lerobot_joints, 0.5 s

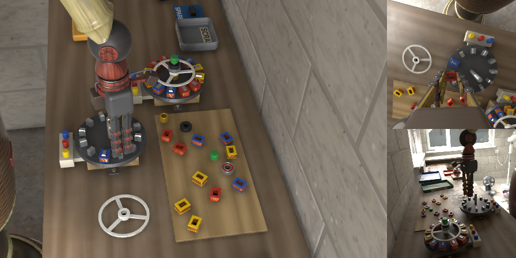R joints 13 5 42 109 0 24 157, 443 -93 93, 0 0 -100, -17 99 0, 27. Torso joints 258. Camera 356 -916 984, 21 66 -72, 96 -26 4
{"j1.pos": 12.9, "j2.pos": 5.4, "j3.pos": 42.0, "j4.pos": 108.5, "j5.pos": 0.3, "j6.pos": 23.9, "j7.pos": 157.0, "grip.pos": 21, "t1.pos": 258.4}

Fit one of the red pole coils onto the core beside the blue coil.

{"j1.pos": 12.8, "j2.pos": 7.7, "j3.pos": 43.4, "j4.pos": 107.4, "j5.pos": 0.3, "j6.pos": 21.3, "j7.pos": 157.0, "grip.pos": 16, "t1.pos": 258.3}
